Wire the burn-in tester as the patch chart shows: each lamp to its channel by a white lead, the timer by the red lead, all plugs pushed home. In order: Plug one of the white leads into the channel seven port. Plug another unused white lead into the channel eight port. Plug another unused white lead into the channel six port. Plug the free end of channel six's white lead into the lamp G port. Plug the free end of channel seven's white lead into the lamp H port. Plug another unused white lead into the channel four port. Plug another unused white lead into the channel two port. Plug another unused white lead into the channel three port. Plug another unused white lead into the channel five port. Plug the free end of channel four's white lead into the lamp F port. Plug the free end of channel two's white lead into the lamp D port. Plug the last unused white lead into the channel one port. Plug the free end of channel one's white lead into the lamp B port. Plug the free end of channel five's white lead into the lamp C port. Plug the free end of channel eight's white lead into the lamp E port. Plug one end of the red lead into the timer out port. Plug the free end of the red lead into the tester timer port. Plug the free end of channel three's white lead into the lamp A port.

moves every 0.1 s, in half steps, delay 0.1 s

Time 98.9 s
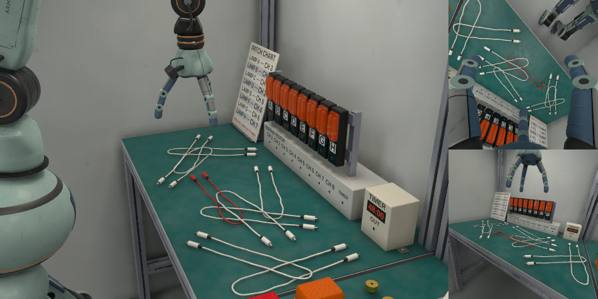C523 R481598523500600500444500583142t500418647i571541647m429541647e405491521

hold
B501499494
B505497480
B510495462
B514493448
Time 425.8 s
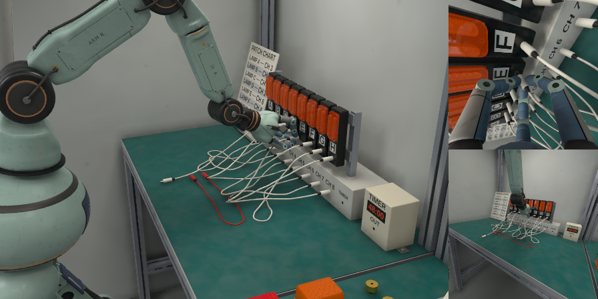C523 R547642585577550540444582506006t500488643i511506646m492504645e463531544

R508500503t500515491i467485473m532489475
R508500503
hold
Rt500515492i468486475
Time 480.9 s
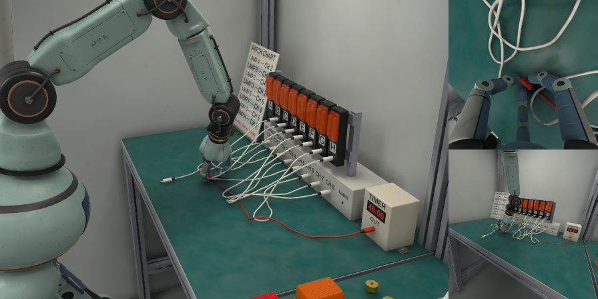C523 R487671588481593532548537420020t500483646i517508646m484508646e463535550

Rt500500501
Rt500499500i496499501m504499501
Ri496499501m504499501
hold
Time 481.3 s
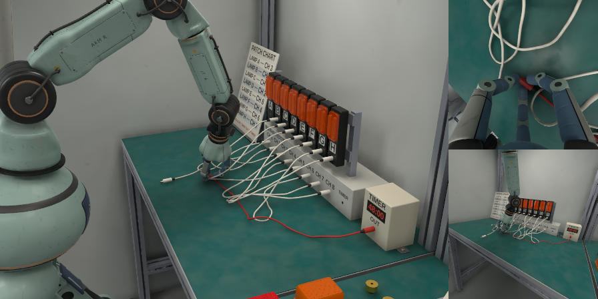C523 R487672588481593532548537421014t500484647i513507646m487506646e463535550

Ri495498500m501501500
Rt500504499i495499498m505499498
Rt500508497i491496495m509496495
Rt500511495i487494492m514494492
Rt500508496i489495494m512495494
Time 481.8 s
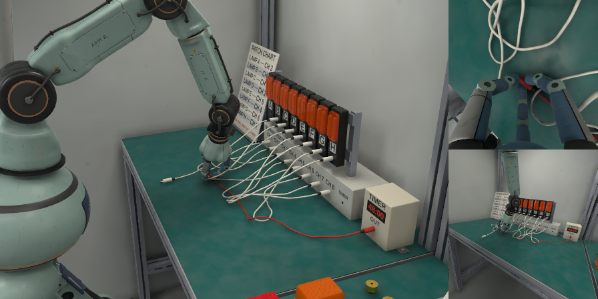C523 R487672588481593532548537420011t500485647i512505647m488505647e463535550

Rt500506498i492497496m509497496
Rt500505498
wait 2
R485502493
R471502486
R462504481t500504498i492499497m506498497
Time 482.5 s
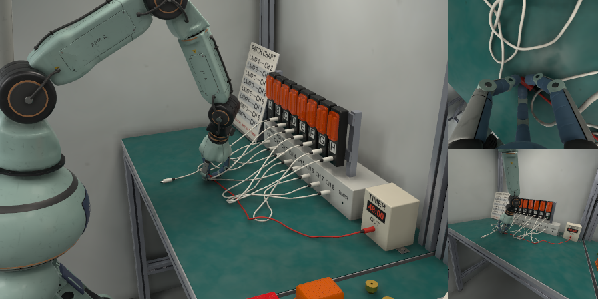C523 R485671588482593532548537421007t500487646i512504646m491503645e462534549

R461506480i493499497
R461506480499502502500
R460506482
R461504483
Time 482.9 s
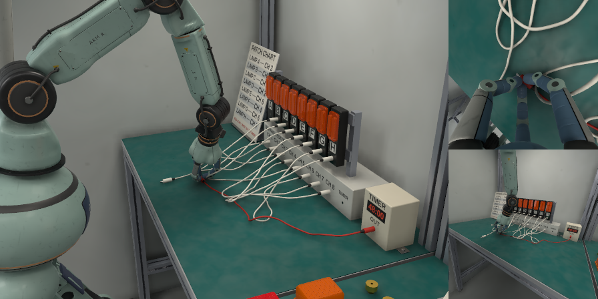C523 R478671584482593533547537420005t500489645i513501645m493502644e461531548

R464504482
R475504487
hold
hold
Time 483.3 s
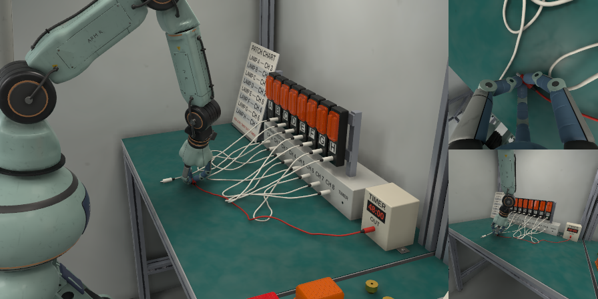C523 R472671581482593533547537420005t500489645i513501645m493502644e460529548

hold
Rt500499500i494500498m501501499
Rt500494501i501504500m495505501
Rt500487502i508508501m487509502
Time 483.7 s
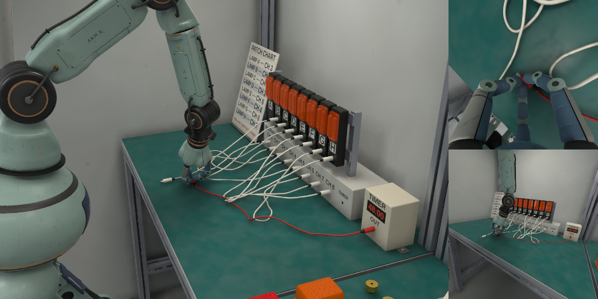C523 R472671581482593532547537420006t500489645i513501645m493502644e460529548

Rt500486502i510510502m485510503
Rt500490501i510510502
Ri506508501m491506502
Rt500499500i505509501m491506502
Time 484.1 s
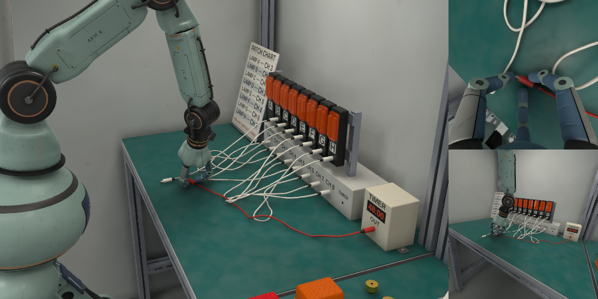C523 R472672581482593532547537420030t500474646i521508645m483509645e460529548

Ri504509502m491506503
R498494499i504509502m491506503
R498480499i504509503m491506503
R500466500m493505502
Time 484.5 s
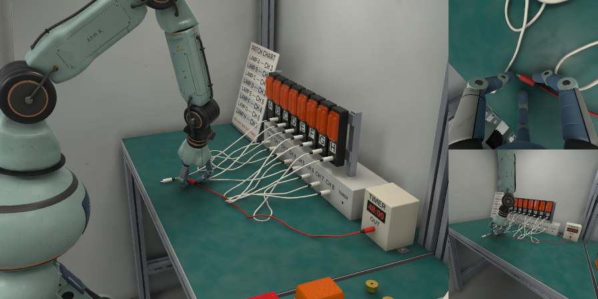C523 R472670581481593532547537420041t500474647i524517647m475515647e459528547

R500458500i499498500m501500500
R500462500i498495499m504498499
R498476499m505497499
R498488499
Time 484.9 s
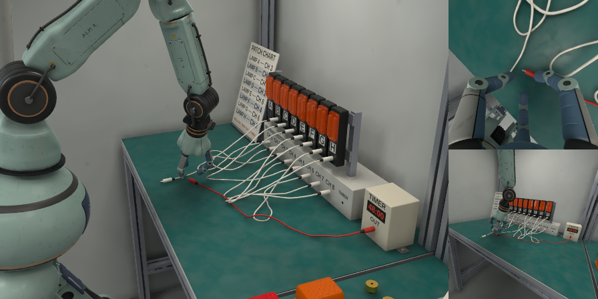C523 R472662581482593532547537420039t500474647i524514647m476514647e455522546

R500494500i499499500
hold
hold
hold
R507502497493492496500t500505500i495497500m504497500
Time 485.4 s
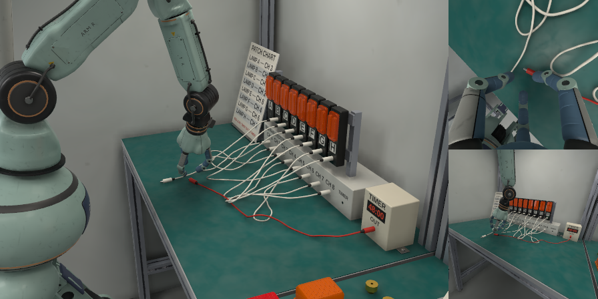C523 R472661581481593532547537420037t500474647i523513647m477513647e455521545

R514502492486484492500
R517500492486482489500t500505500i495497500m504497500
R518500490484482488500t500503499i495497498m505497498
R517500492483482489500t500510496i487493494m513493494
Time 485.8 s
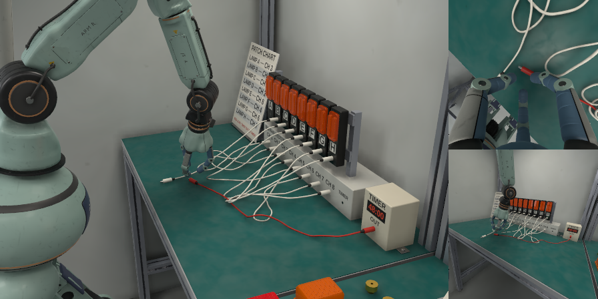C523 R475662579485596522558527423026t500479646i518511647m481510647e453521547

R517500492485482490500t500501500i500499500m501500500
R510502495491488492500t500498501i503502502
hold
Ri503502501
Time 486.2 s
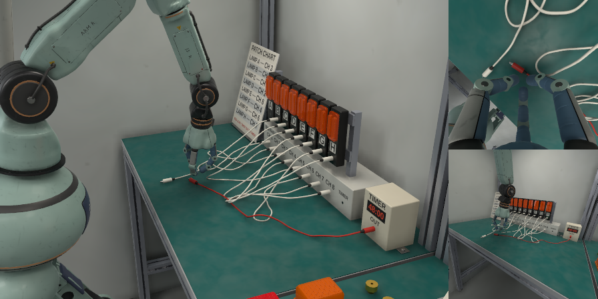C523 R478662577489599513567517428020t500481646i516509646m485509646e453521549

hold
hold
R494508506499502502500
R490518513499504502500
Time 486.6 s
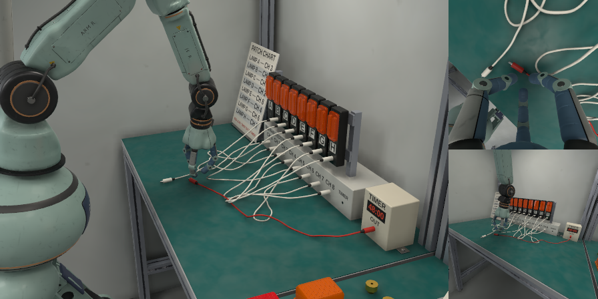C523 R477662578489599513567517427024t500480646i517510646m483510646e453521549

R487524518
R488522516502504501500
R492520509
R498516503
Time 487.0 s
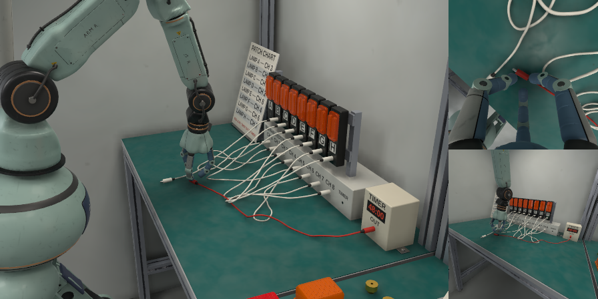C523 R475667581488598513564518426024t500480646i517510646m483510646e454525552

R500510500
hold
hold
hold
R502504501
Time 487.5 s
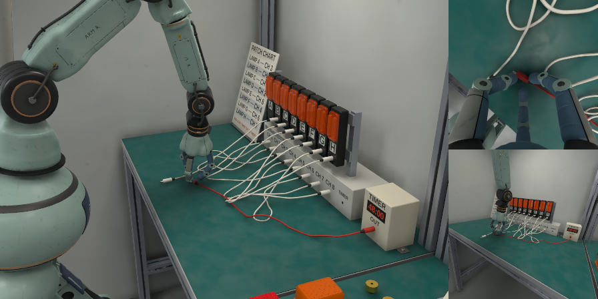C523 R475668581488598513564518426024t500480646i517510646m483510646e455526553

R503510502498500499500
R503514502
R502512501
R498508503
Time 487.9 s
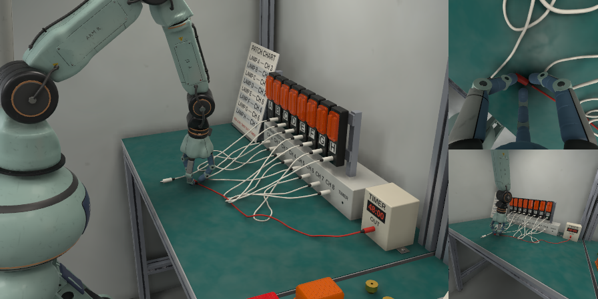C523 R475670581489599513565517426024t500480646i517510646m483510646e456527554

R495508504t500500501
R492508505
R492510505t500498502
Rt500496502
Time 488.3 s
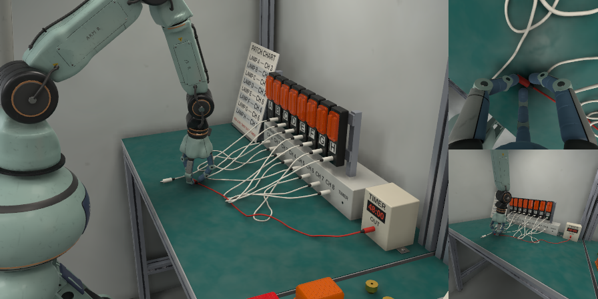C523 R474671582489598513564517425021t500484645i517510646m483510646e455527554

R496510502t500501502i496498500m504498500
hold
Rt500501502i496498500
Rt500501502i496497500m504498500
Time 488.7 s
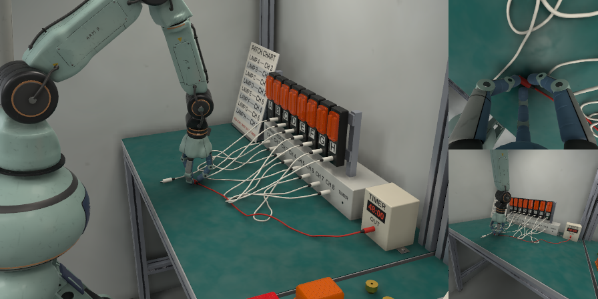C523 R474671582489598513564517425014t500487645i514508647m486508646e455527555

Rt500501502i496497500m504498500
Rt500502501i496497500m504498500
Rt500503501i495497500m504497500
Rt500503501i495498500m499500500
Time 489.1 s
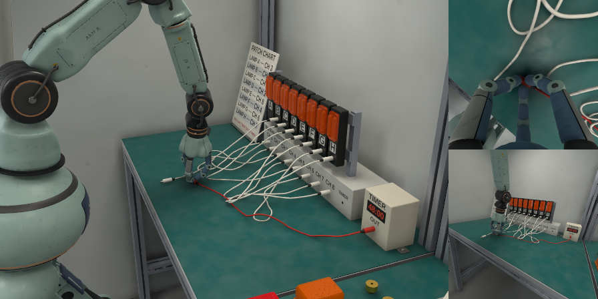C523 R474670583488598513564518426009t500488646i510506647m489507647e455527555

Ri499500500
Rt500504500
Rt500505500
Ri500500499
Rt500505500
Rt500506500
Rt500510494i488493493m512493493
Rt500520487i476486483m524486483
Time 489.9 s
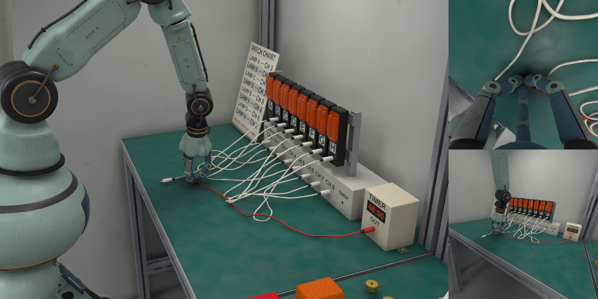C523 R474670583488598514564518426007t500490648i509505646m488507647e455527554

Rt500527481i468482473m531483475
hold
Rt500526483m530488477
hold
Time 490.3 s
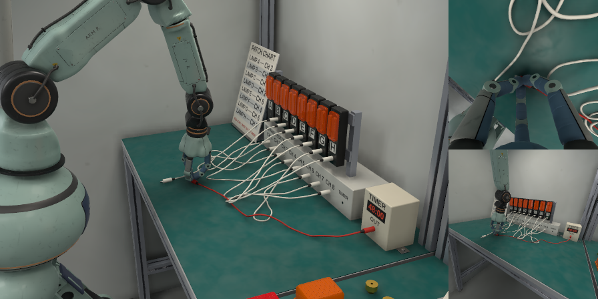C523 R474670583489598513564518426002t500492646i508500645m491499644e455527555

hold
R500512496t500531477i464483466m534487470
R500510496i463483465m534485469
Rt500521485i473489477m523491481
Rt500500496i497502495m502503497
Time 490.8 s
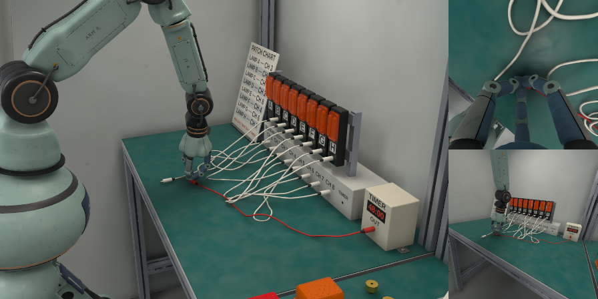C523 R474670583489598513564517426000t500492646i506500644m494499642e455527554

Rt500485500i514512502m486512504
Rt500484501i515513503m484513505
R498506499t500485503i514510504
Rm484514508
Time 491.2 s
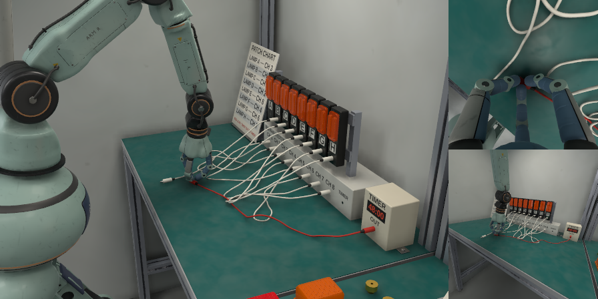C523 R474671582489599513564517425013t500481645i514508645m491501640e455527554

Rt500498501m487513507
R500498500m497504501
R504488493m500501500
R510476487t500505499i496498500m506497499
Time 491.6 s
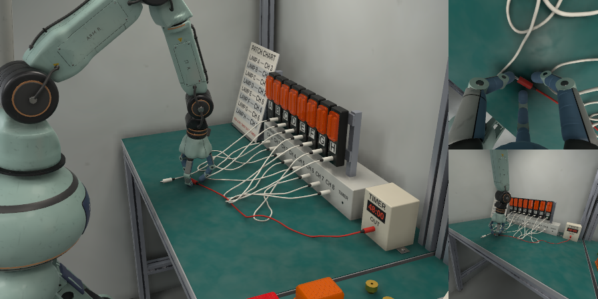C523 R474671582489599513565517426035t500475647i521512646m477514647e455527554

R511468486t500509497i490494496m511493495
R512466484t500504500i497498500m504497500
R510472487t500509497i489494495m511493495
R508480491t500517491i479488487m521488487
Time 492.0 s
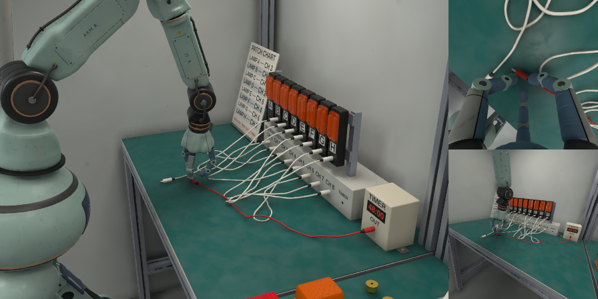C523 R477664579489599513564517425021t500481646i515509645m484509645e453522550

R504490493t500503499i496498499m504498499
R502494497t500492504i509505505m491505505
hold
hold
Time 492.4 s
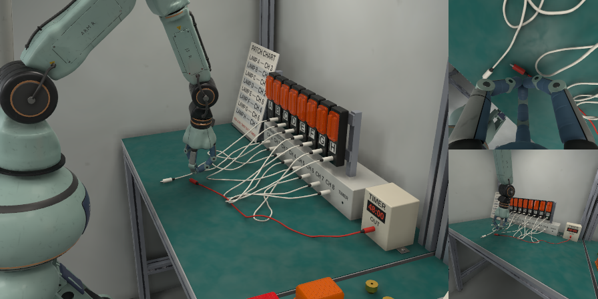C523 R478662578489599513565517426013t500484645i512507644m488507644e452521549

hold
R495510504
R492520509500498500500
R488524511
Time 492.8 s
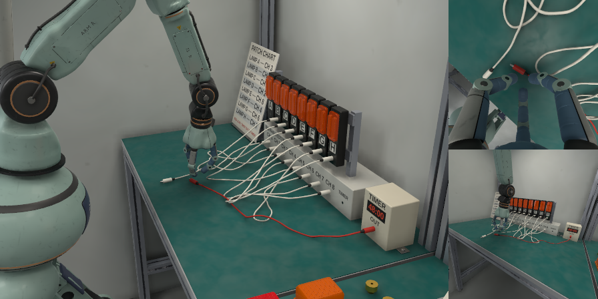C523 R477663578489599513565517426023t500480647i517509646m483509646e453522550

R491522511
R494520506
R498516503503500499500
hold
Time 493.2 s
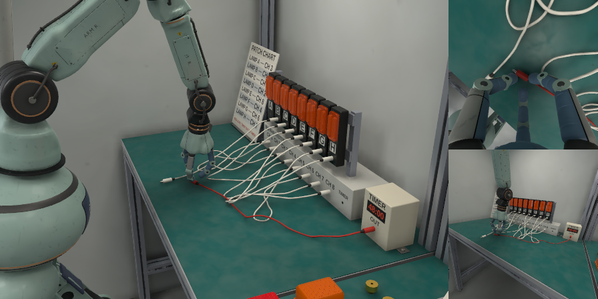C523 R475668580488599513565517426023t500480647i517510646m483509646e455525553

hold
hold
R500508500
R501514503
